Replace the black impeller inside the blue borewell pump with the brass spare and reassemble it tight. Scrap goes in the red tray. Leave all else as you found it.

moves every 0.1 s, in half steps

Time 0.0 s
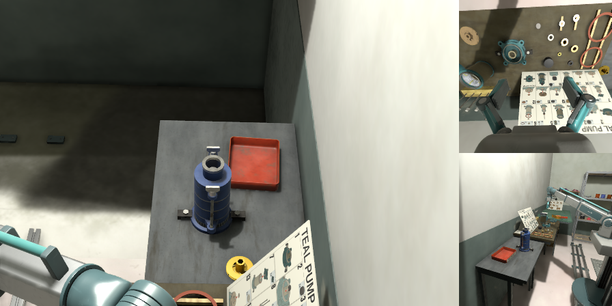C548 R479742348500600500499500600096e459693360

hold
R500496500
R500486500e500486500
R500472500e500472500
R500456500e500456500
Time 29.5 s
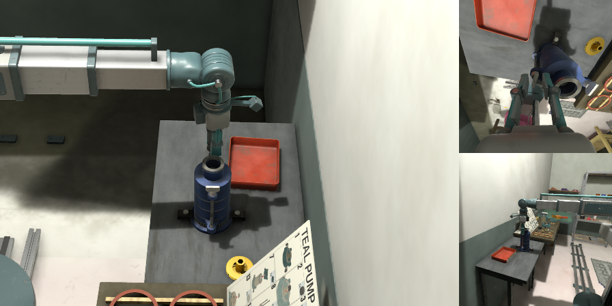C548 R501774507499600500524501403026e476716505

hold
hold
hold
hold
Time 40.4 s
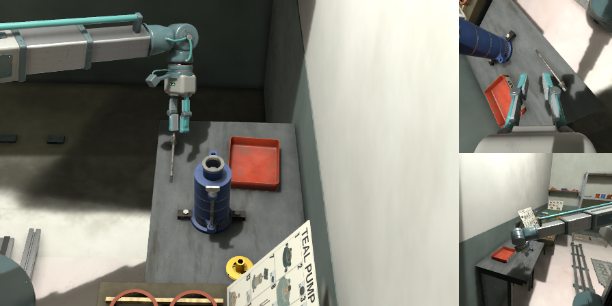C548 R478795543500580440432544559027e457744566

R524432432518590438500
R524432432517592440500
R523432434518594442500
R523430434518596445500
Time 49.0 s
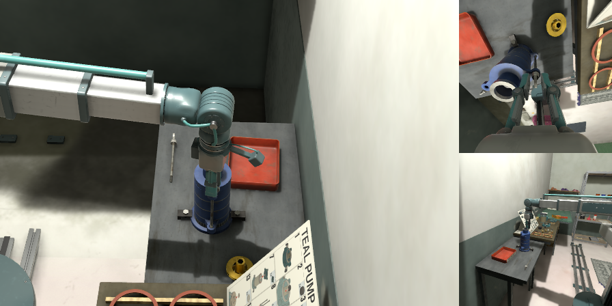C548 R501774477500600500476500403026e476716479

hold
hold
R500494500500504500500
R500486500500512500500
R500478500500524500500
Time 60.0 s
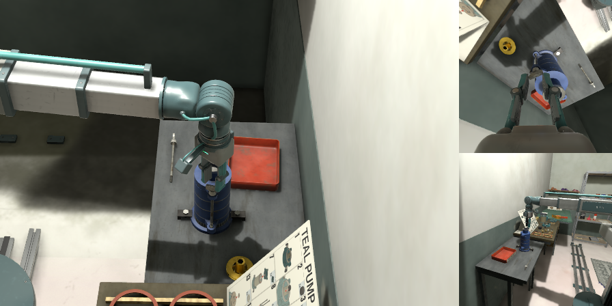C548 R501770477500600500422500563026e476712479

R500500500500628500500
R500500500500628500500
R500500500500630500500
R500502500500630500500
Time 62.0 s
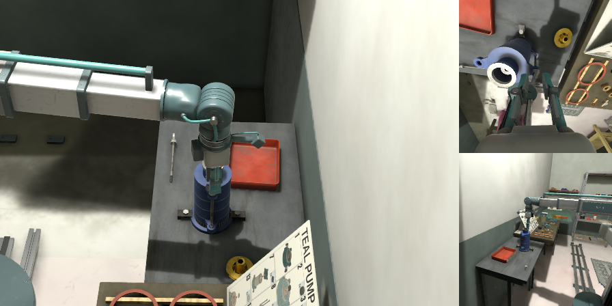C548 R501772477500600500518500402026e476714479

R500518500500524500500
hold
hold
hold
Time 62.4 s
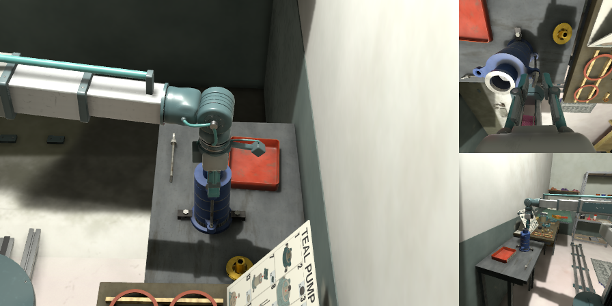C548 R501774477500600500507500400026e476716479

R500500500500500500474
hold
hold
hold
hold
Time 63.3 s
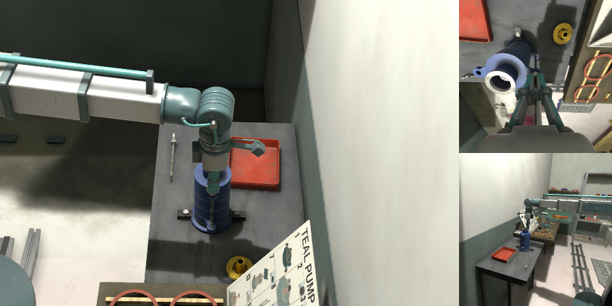C548 R501774477500600500507500400005e476716479

R500500500500460500500
R500500500500430500500
R500500500500404500500
R500498500500388500500
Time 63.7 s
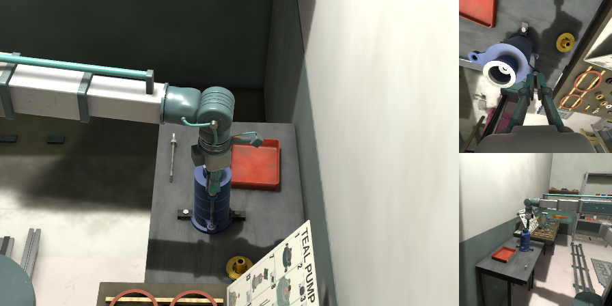C548 R501774477500600500542500409005e476716479

R500498500500382500500
R500498500500380500500
R501496498500380500500
R501496498500380500500
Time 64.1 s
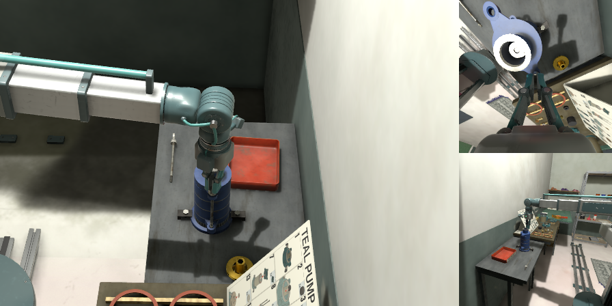C548 R501774477500600500592500460005e476716479

R501494498500380500500
R501494498500380500500
R501492498500380500500
R501492498500388500500
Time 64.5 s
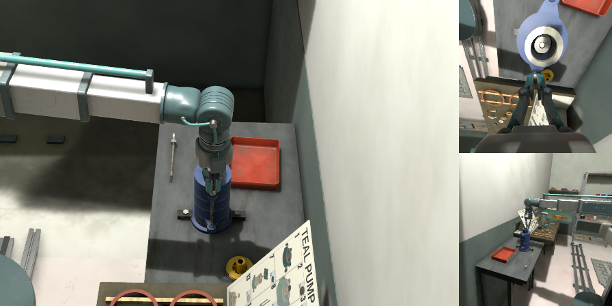C548 R501774477500600500595500532005e476716479

R501492498500400500500
R501490498500428500500
R501490498500460500500
R501490498500484500500
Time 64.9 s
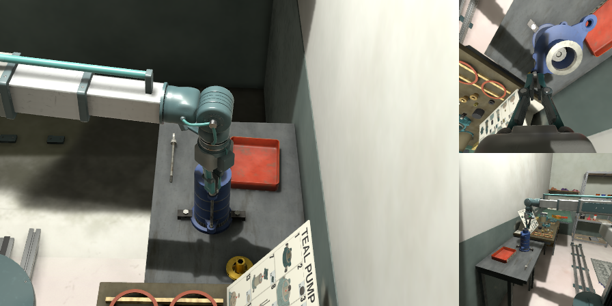C548 R501774477500600500569500572005e476716479

hold
hold
hold
R503490499500476500500
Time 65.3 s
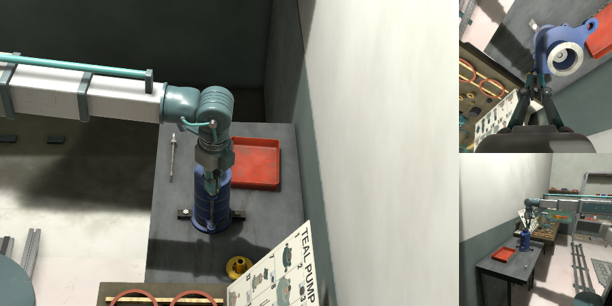C548 R501774477500600500567500574005e476716479

R503490499500448500500
R503490499500416500500
R503490499500398500500
R503490499500386500500
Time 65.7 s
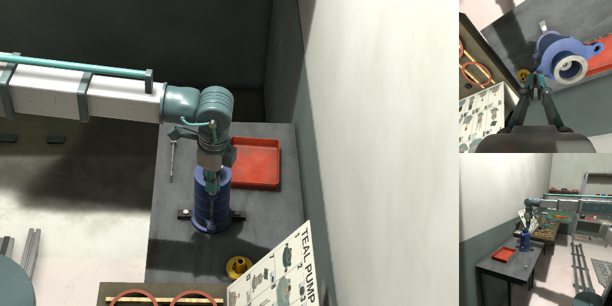C548 R501774477500600500539500592005e476716479

R503490499500384500500
R503490499500382500500
R503490499500382500500
R503490499500382500500
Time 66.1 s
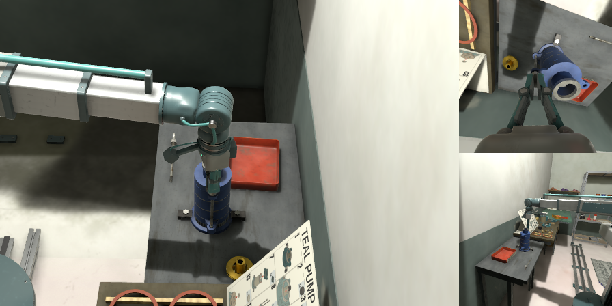C548 R501774477500600500460500592005e475716479

R503490499500382500500
R502490501500382500500
R502490501500382500500
R502490501500382500500
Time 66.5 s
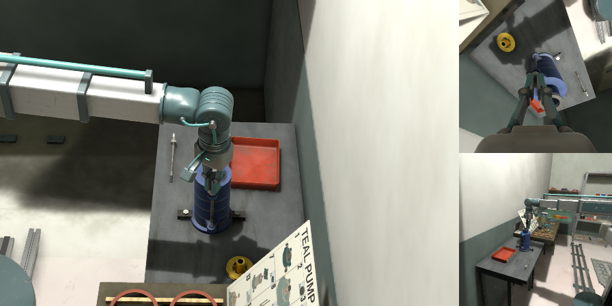C548 R501774477500600500414500551005e476716479

R502490501500384500500
R502490501500396500500
R500494500500414500500
R500500500500446500500
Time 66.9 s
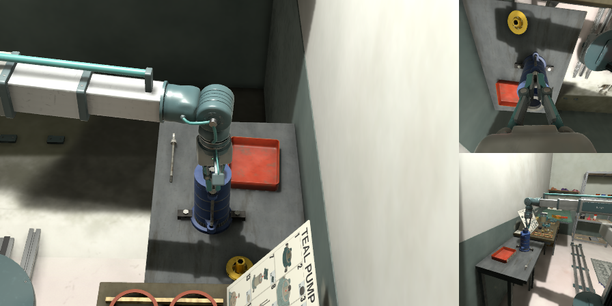C548 R501773477500600500402500480005e476715479

R500500500500474500500
hold
hold
hold
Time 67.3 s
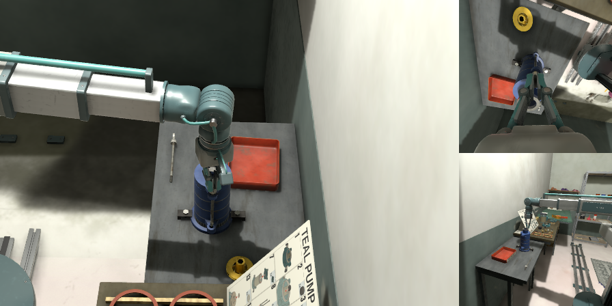C548 R501773477500600500405500469005e476715479

R500490500
R500476500
R500454500
R500434500
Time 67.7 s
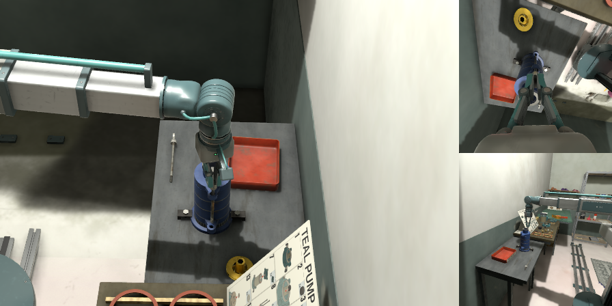C548 R501768477500600500405500469005e476712479

R500408500
R500392500
R500390500
R500400500
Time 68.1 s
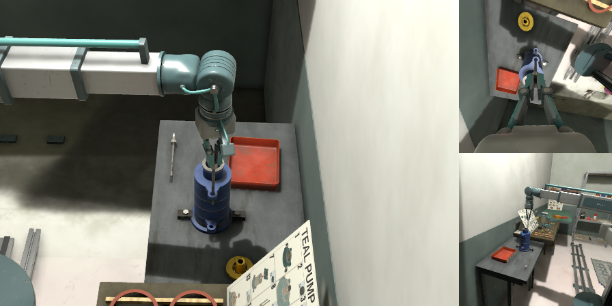C548 R501749477500600500405500469005e476697479

R500426500
R500450500
R500476500
R500490500
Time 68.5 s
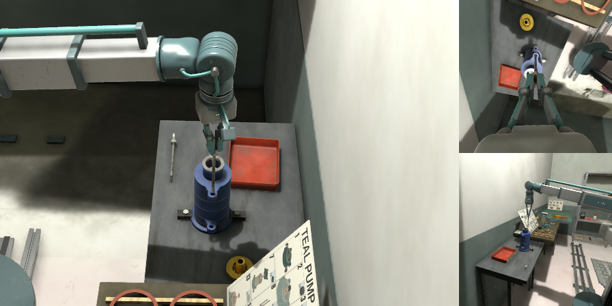C548 R501741477500600500405500469005e476688479

hold
hold
R501500491498498499500
R501504479496496495500
R500514462489492491500
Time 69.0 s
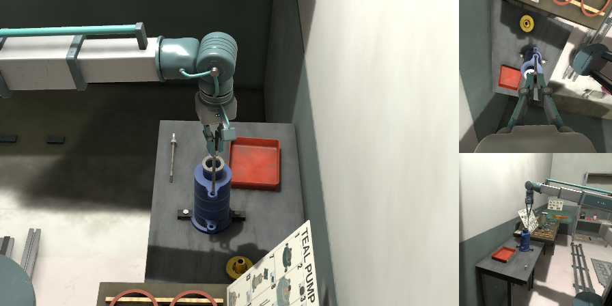C548 R501741476501600499405501468005e476688478

R497528453484488485500
R487554456475482479500
R477580469469476473500
R466602486463474472500
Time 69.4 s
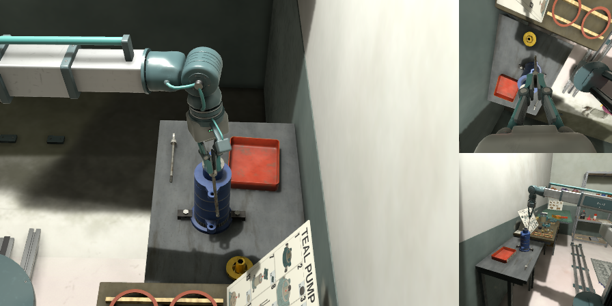C548 R499750468513598487409506458005e467696478

R461612499462472471500
R456618505461472473500
R456618505458474473500
R457616508457476475500
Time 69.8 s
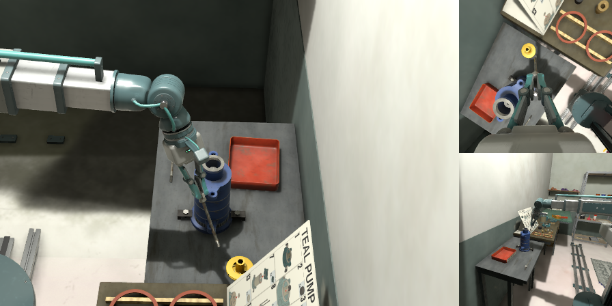C548 R492770468532589468419508442005e449718487

R460610507457476478500
R464598508463480484500
R470584507470484488500
R480566506479490492500
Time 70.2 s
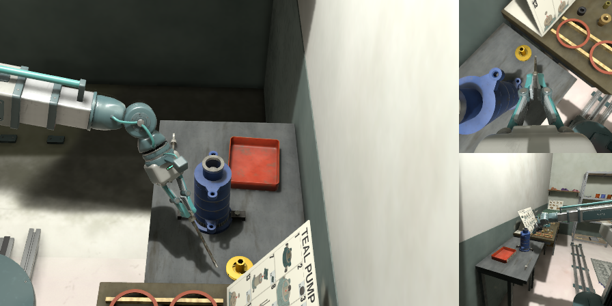C548 R486788469547575453428502431005e435739495

R484554506489494495500
R483550513495498497500
R475554520
R474560526
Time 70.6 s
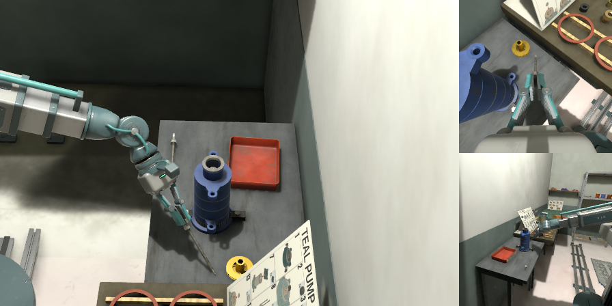C548 R483797471552569449430500429005e430749499

R471572527
R478574524
R482570517
R487562513
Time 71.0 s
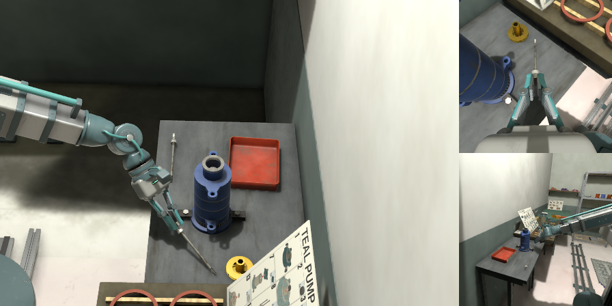C548 R478809476552568449430500429006e426759503

R490554508
R495544504
R496536502
R499524502
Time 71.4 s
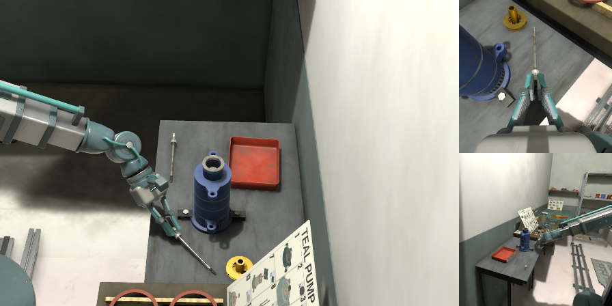C548 R477816477552568449430500429005e426766504

hold
hold
hold
hold
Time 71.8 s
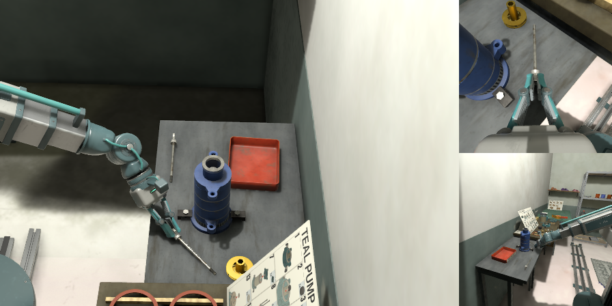C548 R477818477552569449430500429005e426767504

R501504498504500505518
hold
R501504498
hold
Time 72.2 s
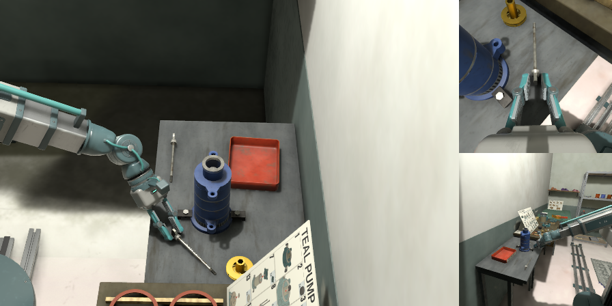C548 R477818477551570450430500429024e426766503

R500498500
R500488500
R500476500
R498458503502502501500
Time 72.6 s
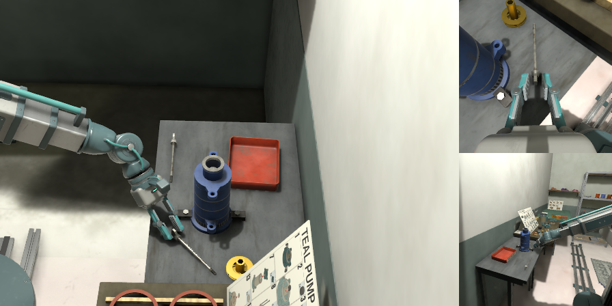C548 R477817477550571450430500429024e426765503

R497442505503502502540
R495428516509506508540
R491416525514510511540
R489404536520514517540
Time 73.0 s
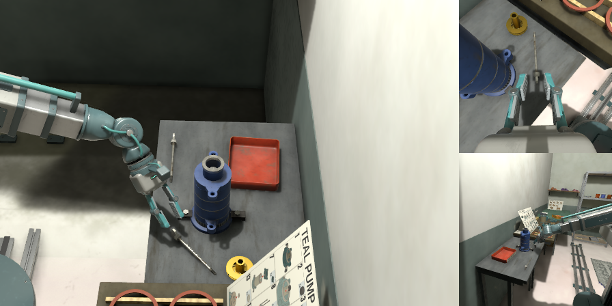C548 R476805479546575452427500431037e427753504

R489394543521518518531
R493390548521520518500
R500390552519520515500
R514394552516518508500
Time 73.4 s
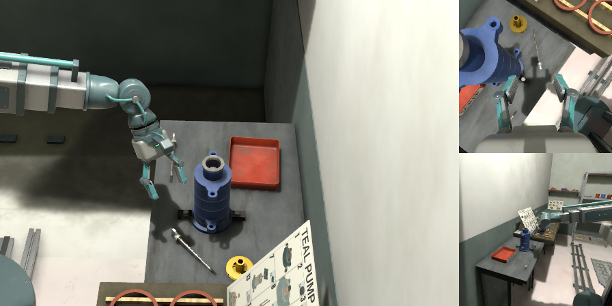C548 R475785488532585458420501440068e432732508

R528402549512518503500
R550416537511518502500
R569430525511520505500
R586448507513524509500
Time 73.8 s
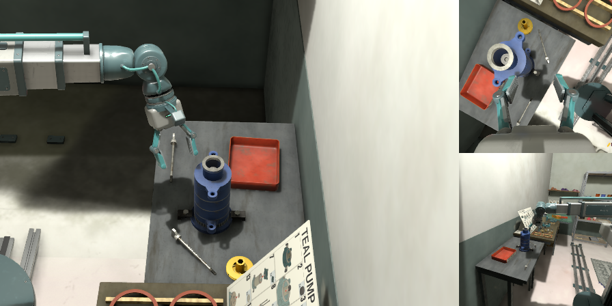C548 R482770495526589462414503450068e443717512

R594462494515526510500
R587476487514522511500
R570488487511518509500
R546498491507512507500
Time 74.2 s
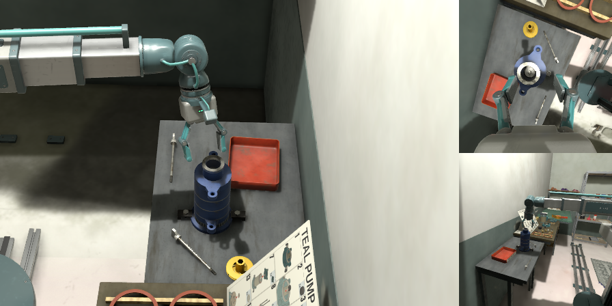C548 R497764493515593467407501462068e464711509

R527506496
R511510498
R504508498500502500500
hold
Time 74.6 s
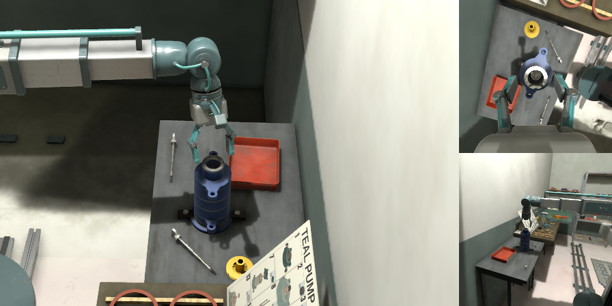C548 R500765493512594468406500465068e469712508

hold
R502500501
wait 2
R500500500
hold
R500502500
R500508500
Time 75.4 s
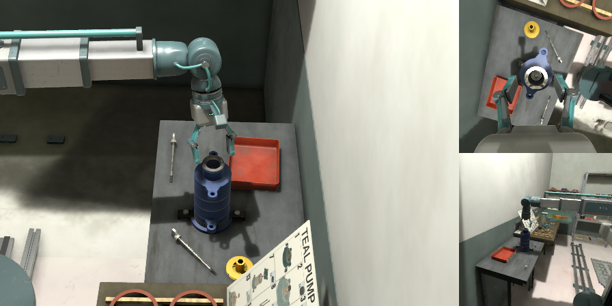C548 R501766493512594468406500466068e469712508

R500516500
R498528499
R499538497
R499538497
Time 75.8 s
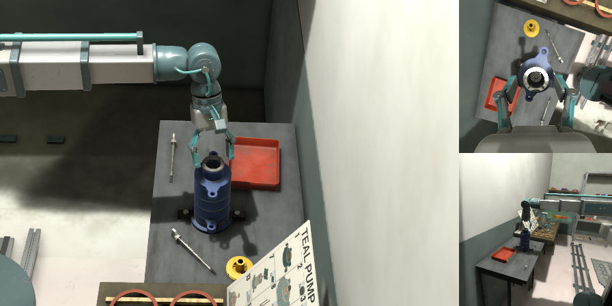C548 R501770492512594468406500466068e469715508

R500530500
hold
hold
R500502500
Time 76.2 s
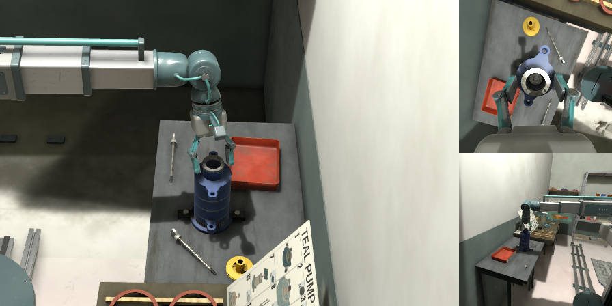C548 R501774492512594468406500466068e469719508

R500500500502500501460
R500500500500500500460
R500500500500500500460
hold
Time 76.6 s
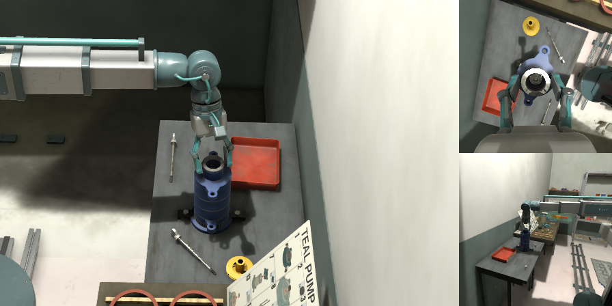C548 R501774492512594468406500466053e469719508

R500500500500500500460
R500500500500500500490
R500500500500500500490
R500500500500500500490
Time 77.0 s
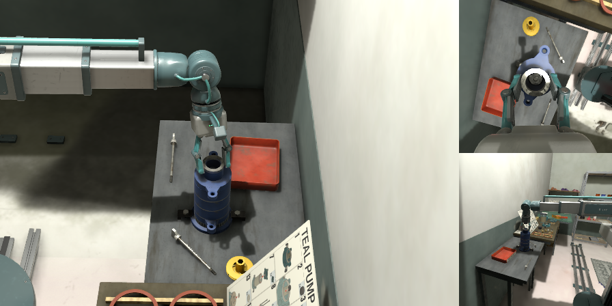C548 R501774492512594468406500466050e469719508

R500496500
R500490500
R500476500
R500460500
R500454500
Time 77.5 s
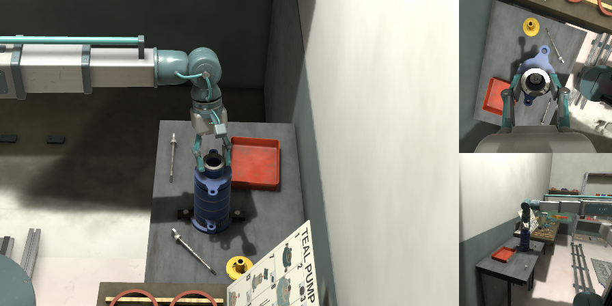C548 R501771492512594468406500466050e469716508

R500456500
R500470500
hold
hold
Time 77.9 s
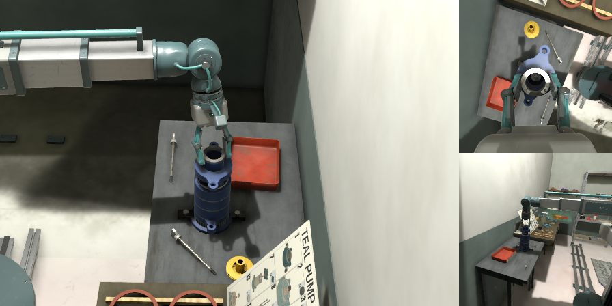C548 R501765492512594468406500466050e469712508

hold
R505494496500502500500
R513494491499504502500
R528492482500510504500
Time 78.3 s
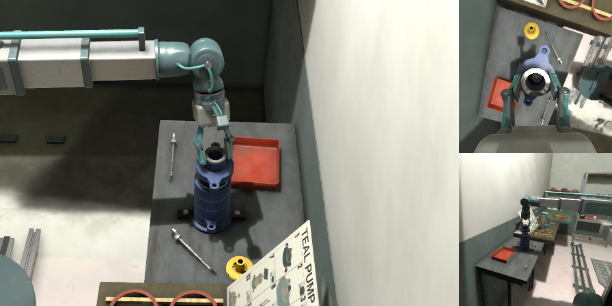C548 R502765491511594468406499467050e470711507

R545494474498514506500
R565496461498518506500
R579504453498520506500
R585518448500520504500
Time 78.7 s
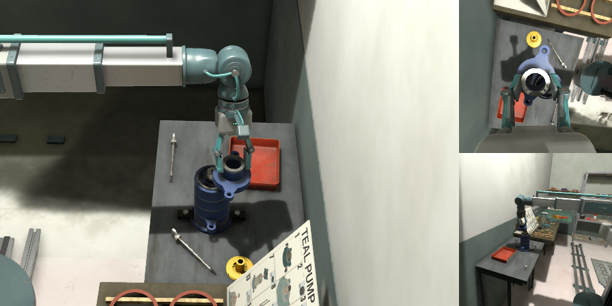C548 R514766484503594466403495478050e484711503

R583536451499516502500
R575558453498512499500
R566578456499512497500
R558592461499512497500
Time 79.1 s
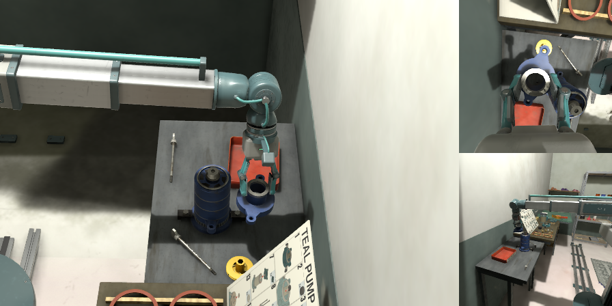C548 R527777476500594466401495486050e500720496

R552598462500514496500
R549602465500514496500
R545602467499514494500
R541596469499512494500
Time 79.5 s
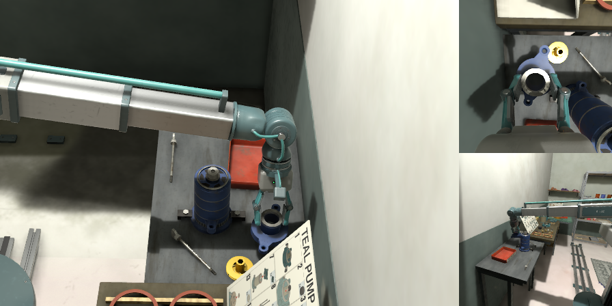C548 R536796469500594466400498495050e510737490

R535586470500510496500
R526568478500508496500
R519548486
R508534495
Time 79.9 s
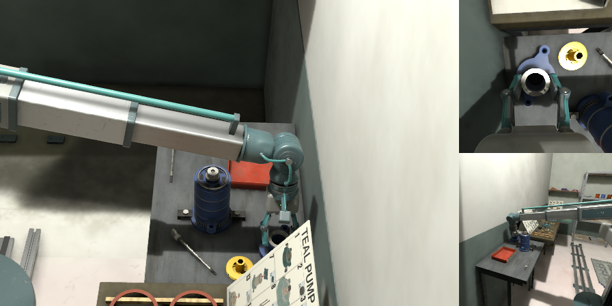C548 R540809466500594466400500499050e515749486

R503522499
R500510500
R500502500
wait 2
R499500502
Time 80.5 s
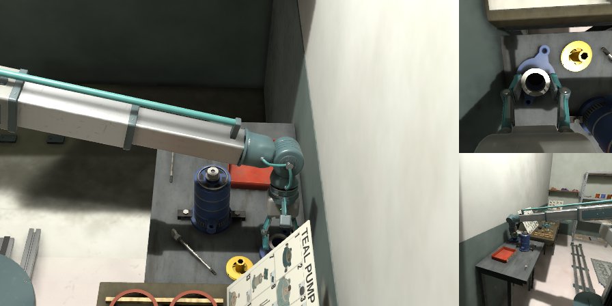C548 R541811465500594466400500499050e516752486

hold
hold
R500504500500502500518
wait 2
R500504500500500500500
